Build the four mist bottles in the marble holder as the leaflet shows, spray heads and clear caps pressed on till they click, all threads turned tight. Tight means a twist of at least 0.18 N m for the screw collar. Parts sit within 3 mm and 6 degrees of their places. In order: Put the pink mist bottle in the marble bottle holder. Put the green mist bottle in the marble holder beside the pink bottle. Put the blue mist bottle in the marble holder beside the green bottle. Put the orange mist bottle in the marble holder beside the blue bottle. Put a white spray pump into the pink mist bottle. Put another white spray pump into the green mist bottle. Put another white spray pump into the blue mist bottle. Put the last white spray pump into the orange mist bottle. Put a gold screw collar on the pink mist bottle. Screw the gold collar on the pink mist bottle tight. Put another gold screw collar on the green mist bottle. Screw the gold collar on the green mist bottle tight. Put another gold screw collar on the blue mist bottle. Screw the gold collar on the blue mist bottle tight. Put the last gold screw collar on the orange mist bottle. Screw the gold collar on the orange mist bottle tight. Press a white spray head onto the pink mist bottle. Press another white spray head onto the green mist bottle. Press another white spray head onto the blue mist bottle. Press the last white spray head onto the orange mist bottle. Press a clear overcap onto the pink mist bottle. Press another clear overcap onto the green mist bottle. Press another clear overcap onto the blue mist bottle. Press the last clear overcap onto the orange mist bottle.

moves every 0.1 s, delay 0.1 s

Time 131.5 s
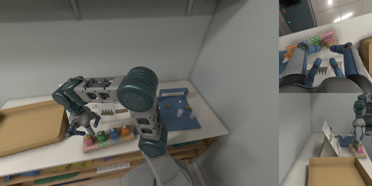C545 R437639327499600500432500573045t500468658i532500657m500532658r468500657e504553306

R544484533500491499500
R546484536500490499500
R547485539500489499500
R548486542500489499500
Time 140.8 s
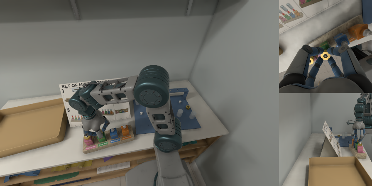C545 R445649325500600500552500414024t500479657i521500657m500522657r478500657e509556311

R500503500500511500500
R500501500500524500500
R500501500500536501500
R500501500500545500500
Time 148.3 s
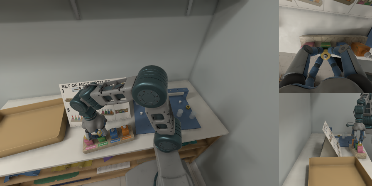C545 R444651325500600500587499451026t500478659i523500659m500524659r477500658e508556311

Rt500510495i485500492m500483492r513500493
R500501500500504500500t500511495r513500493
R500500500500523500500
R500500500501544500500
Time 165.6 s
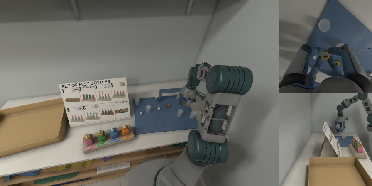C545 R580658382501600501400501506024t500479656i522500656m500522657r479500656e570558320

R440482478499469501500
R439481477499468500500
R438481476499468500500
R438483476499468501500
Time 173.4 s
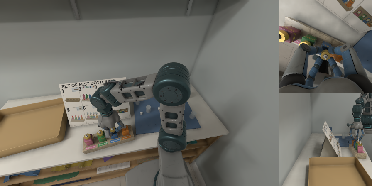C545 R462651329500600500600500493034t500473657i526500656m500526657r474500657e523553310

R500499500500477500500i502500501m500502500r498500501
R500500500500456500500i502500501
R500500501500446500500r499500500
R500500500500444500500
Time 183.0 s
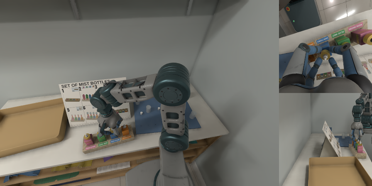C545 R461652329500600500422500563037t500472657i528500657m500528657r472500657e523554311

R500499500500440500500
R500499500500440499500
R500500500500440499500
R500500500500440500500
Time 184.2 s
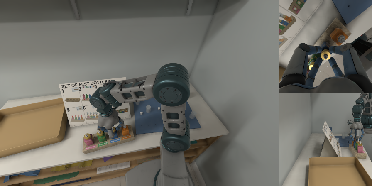C545 R461652330500600500540500408037t500472657i528500657m500528657r472500657e523554311

R500500500500453500500
R500500500500477501500
hold
R501500500500500500500
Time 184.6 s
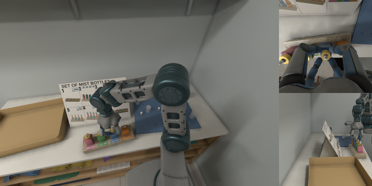C545 R461652330500600500581501442037t500472657i528500657m500528657r472500657e523554311

hold
R500500500
Rt500511500i489500500m500489500r511500500
hold
Rt500501500i498500500m500499500r502500500
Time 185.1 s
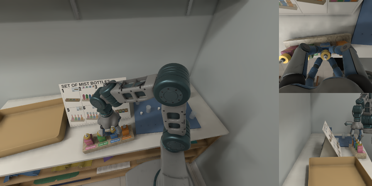C545 R461652330500600500581500442033t500474657i526500657m500526657r474500657e523554311

Rt500502497i493500496m500493496r507500496
Rt500508495i486500492m500485492r514500492
Rt500511494i482500490m500482490r518500490
R500499500500512500500t500510495m500483491
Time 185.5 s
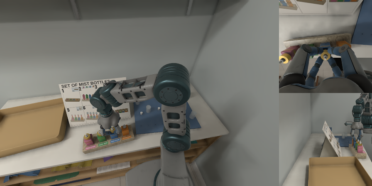C545 R461652329500600500581500442025t500478656i522500657m500522657r478500657e523554311

R500500500500533500500
R500500500500547500500t500509496
R500500500500552500500
R500500500500553500500e501503501
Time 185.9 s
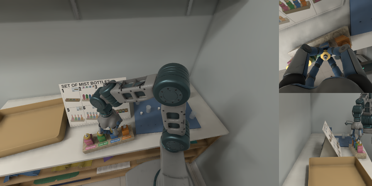C545 R461652329500600500543500410024t500478656i522500656m500522656r478500656e523554311

R500500500500553500500
R501500500500553500500
R499501500500554500500
R500501500500554500500
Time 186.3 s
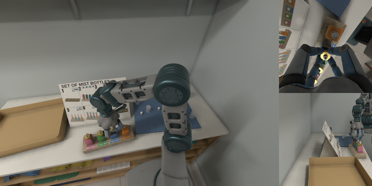C545 R462652329500600500467500406024t500478656i522500656m500522656r478500656e523554311

R500500500500553500500
R500500500500553500500
R500500500500553500500
R500500500500553500500
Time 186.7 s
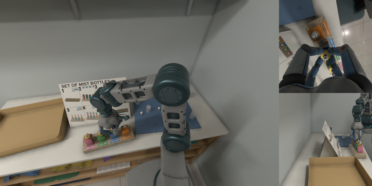C545 R462652329500600500410500457024t500478656i522500656m500522656r478500656e523554311

R500500500500553500500
R500500500500553500500
R500500500500553500500
R500500500500553500500
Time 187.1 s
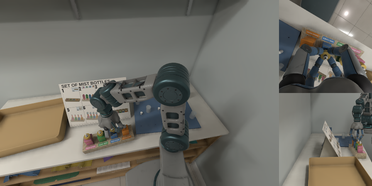C545 R461652329500600500405500533024t500478656i522500656m500522656r478500656e523554311

R500500500500554500500
R500500500500491500500
hold
hold
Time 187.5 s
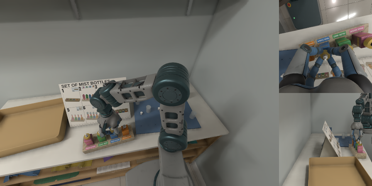C545 R461652329500600500415500553025t500477656i522500656m500522656r478500657e523554311

hold
hold
Rt500508497i487499495m500488495r514499494
Rt500503499i496500498m500496498r505500498
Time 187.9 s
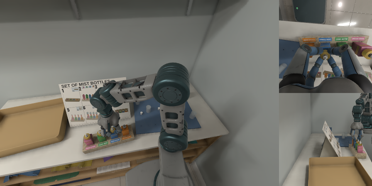C545 R461652329500600500414500552026t500477656i523500657m500522656r477500657e523554311

Rt500499500i501500500m500501500r499500500
Rt500497500i503500500m500503500r497500500
Rt500495500i505500500m500504500r495500500
Rt500492500i509500500m500508500r492500500
Rt500494501i507500501m500507501
hold
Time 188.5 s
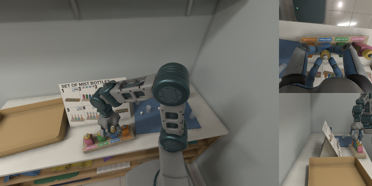C545 R461652329500600500414500551042t500469657i531500657m500530657r469500657e523554311

R500498500
R500489500i501500500
R502479501m500501500
R514475508500499500500
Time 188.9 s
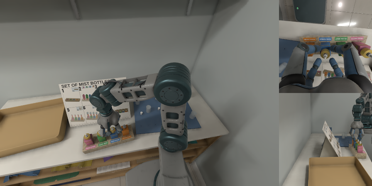C545 R462647329500600500414500551044t500468657i532500658m500532657r468500657e525553310

R527477517500498500500
R539486524500497500500
R544494526500497500500
R546499528500497499500
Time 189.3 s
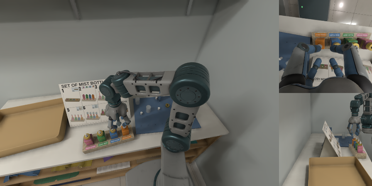C545 R477641338499600500412499548045t500468657i532500658m500532657r468500657e538552308

R548500529500497499500
R551501531500497499500
R554502532500497500500
R555503533500497500500
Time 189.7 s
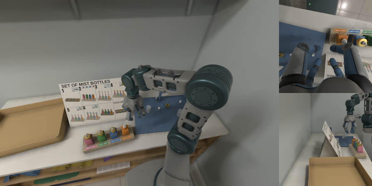C545 R498641351499600500410500544045t500468657i532500658m500532657r468500657e548552305

R554505533500497499500
R554506533501497499500
R554508532501497500500
R552508532501497500500
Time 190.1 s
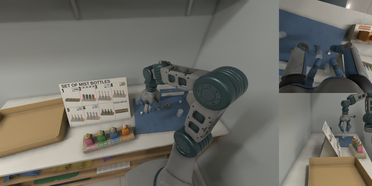C545 R522644365499600500408499539045t500468657i532500658m500532657r468500657e554552305

R550509531500497499500
R546510529500497499500
R544511527501497499500
R541513525
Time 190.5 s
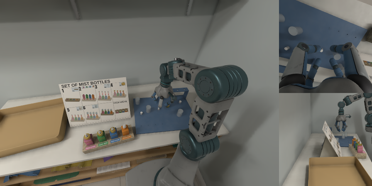C545 R543648377500600499406500535045t500468657i532500658m500532657r468500657e557554313

R536516523501498500500
R525520516e509509518
R514521509e506508514
R505517504e502505509
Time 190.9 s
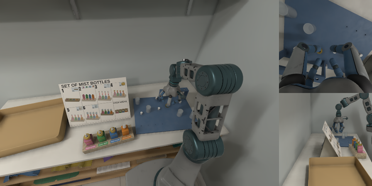C545 R554656383499600500406499533045t500468657i532500657m500532657r468500657e561557320

R501512502
R500507501
R500504500
hold
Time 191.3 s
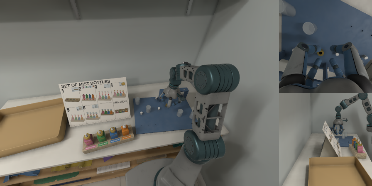C545 R555660384500600500406500533045t500468657i532500657m500532657r468500657e561558322

hold
hold
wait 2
R498510501500499500500
R497519503
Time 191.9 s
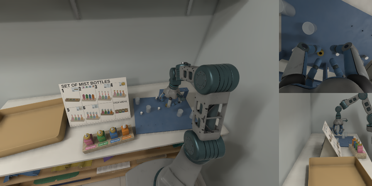C545 R555661384500600500406500533045t500468657i532500657m500532657r468500657e561558323

R498522503
R500520501
R500517499
R500513500
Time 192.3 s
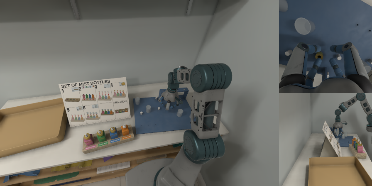C545 R554669385500600500405500532045t500468657i532500657m500532657r468500657e560560327

R500507500
R500502500
hold
R500500500
R500500499
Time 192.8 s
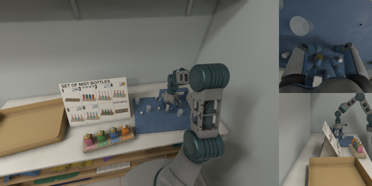C545 R554672385500600500405500532045t500468657i532500657m500532657r468500657e560562329

R499500495
R497500490
R496500489500499499500
R497500490
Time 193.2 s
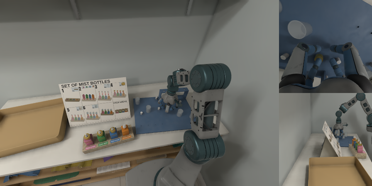C545 R553672382500600500405500532045t500468657i532500657m500532657r468500657e559560327

R498500494
hold
hold
hold
R500491500500501500500
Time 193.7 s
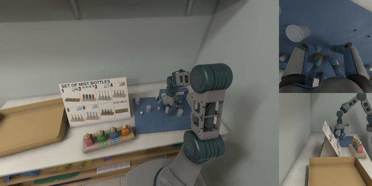C545 R553672380500600500405500532045t500468657i532500658m500532657r468500657e559560326

R500483501500502500500
R502482507500506500500
R505486514499510500500
R505491516499510500500
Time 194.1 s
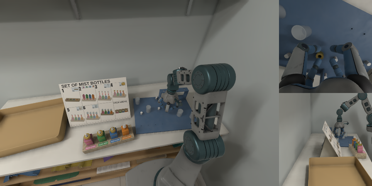C545 R553666382500600500407500537045t500468657i532500658m500532657r468500657e560559324

R504495513500507500500
R503497509500504500500
R502498507500503500500
R501499504500502500500
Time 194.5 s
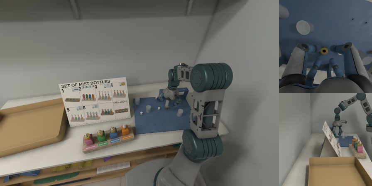C545 R555663387500600499411501546045t500468657i532500658m500532657r468500657e560560327

R500499503
R501499501500501500500
R501500500
hold
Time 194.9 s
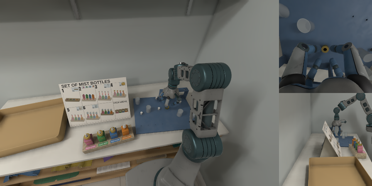C545 R555663388500600499412500548045t500468657i532500658m500532657r468500657e559560327

hold
hold
R500507500501503500500
R500515501501506500500
R500520501500506500500
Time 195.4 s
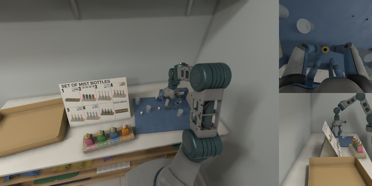C545 R555665388500600500414500551045t500468657i532500658m500532657r468500657e559561329

R500521501500505500500
R500518500
R500513499
R500507499
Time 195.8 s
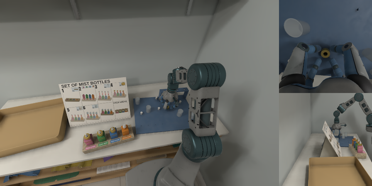C545 R555673388500600500417500555045t500468657i532500658m500532657r468500657e559563333

hold
hold
hold
Rt500512500i488500500m500489500r511500500
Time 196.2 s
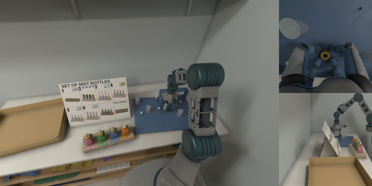C545 R555675388500600500417500555045t500468657i532500657m500532657r468500657e559563333

hold
Rt500512500i488500500m500488500r511500500
Rt500505500i494500500m500498500r504500500
Rt500503498i496500498m500495498r504500498
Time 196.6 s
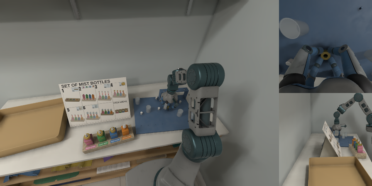C545 R555674388500600500417500555026t500478659i522500659m500524659r476500658e559563333

Rt500508495i488500493m500487493r512500494
Rt500513493i480500489m500479489r520500490
Rt500514492i479500488m500478488r521500489
R499494500500496500500t500514493i480500489
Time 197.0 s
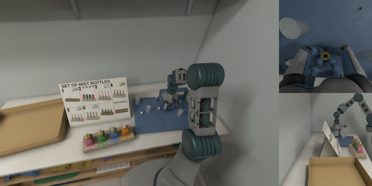C545 R555675388500600500417500555024t500480657i521500657m500523657r477500657e559563333

R497484499500488500500t500513494m500479489
R489476493500478500500
R477475483500467500500
R466477476500460500500
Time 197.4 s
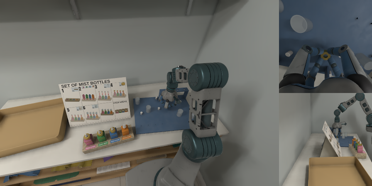C545 R550666385500600500404500527024t500479657i521500657m500523657r478500657e558559326

R461481472499458500500
R459483470499459500500
R458484470499459500500
R458484470499459500500
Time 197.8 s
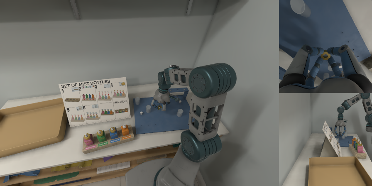C545 R533658373500600501406501467024t500479657i521500657m500523657r478500657e554555315

R459484470499460500500
R459484470499460501500
R459484470499459501500
R459484470499459500500
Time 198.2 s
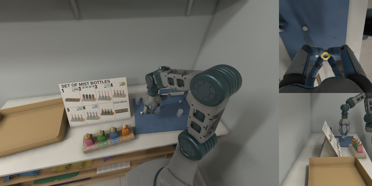C545 R515651360500600500442500419024t500479657i521500657m500523657r478500657e552553308

R458484471500459500500
R458484471500460500500
R459484470499460500500
R460485470499460500500
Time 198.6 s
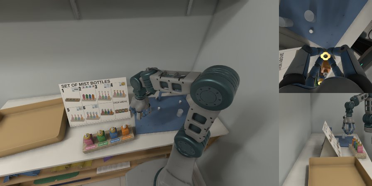C545 R499645349500600501491501400024t500479657i521500657m500523657r478500657e550552305

R460485471499461500500
R465487475499466500500
R472489480499473501500
R481493486499480501500
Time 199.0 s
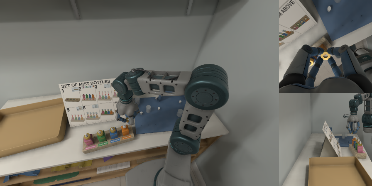C545 R483639337500600500547500412024t500479657i521500657m500523657r478500657e544552306

R488495491500487500500
R492497494500493500500
R495498497500496500500
R498499499
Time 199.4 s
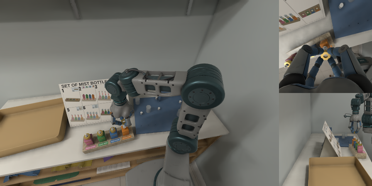C545 R478637334500600500559500419024t500479657i521500657m500523657r478500657e542552307

hold
hold
R500500500
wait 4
R500509500i481500490m499478489
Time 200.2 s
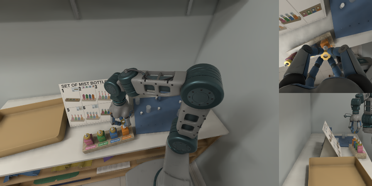C545 R478637334500600500559500419024t500479657i521500657m500523657r478500657e542552307

R500518500
R500521500
R501520500
R501516500
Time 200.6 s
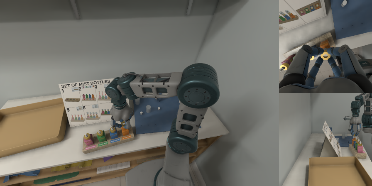C545 R478645334500600500559500419024t500479657i521500657m500523657r478500657e539553308

R500511500t500512494m499478489
R500507500m499478489
R500505500500501500500m499478489
R500503500500511501500m499478488
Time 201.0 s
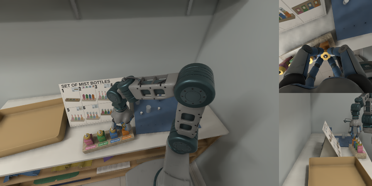C545 R478649334500600500559500419024t500479657i521500657m500523657r478500657e538553308

R500502500500524501500m499478489
R501503500500537500500m499479489r521500489
R500503500500546500500m499479489
R500502500500553500500m499479489
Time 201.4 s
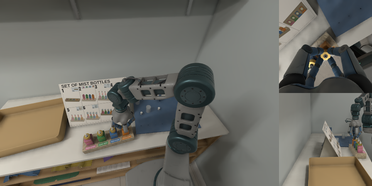C545 R478650334500600500513500401024t500479657i521500657m500523657r478500657e538553308

R500502500500556500500m499479489
R500502501500557500500m499479489
R500502501500556500500m498479489e499503502
R500502500500556500500m498479489
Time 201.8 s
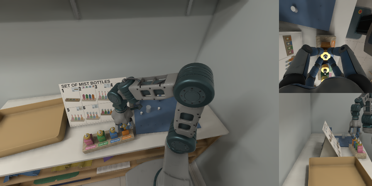C545 R478650334500600500436500423024t500479657i521500657m500523657r478500657e538553309

R500502500500556500500m498479489
R498502500500556500500m498479489
R499502500500556500500t500512495m498479489
R500502501500555500500m498479489
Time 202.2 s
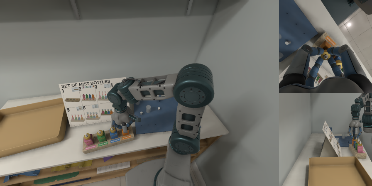C545 R478650334500600500400500495024t500479657i521500657m500522657r478500657e537553309

R500502501500555500500m498479489
R500502501500556500500m498479489
R500502501500556501500m498479489
R499502501500556501500m498479489
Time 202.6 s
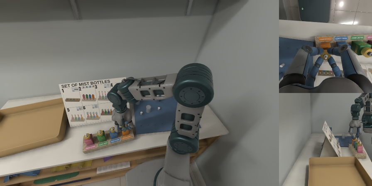C545 R478650334500600500428500569024t500479657i521500657m500522657r478500657e537553309

R499502501500556500500m498479489
R500502501500556500500m498479489
R500502500500556500500m498479489
R500502500500555500500m498479489
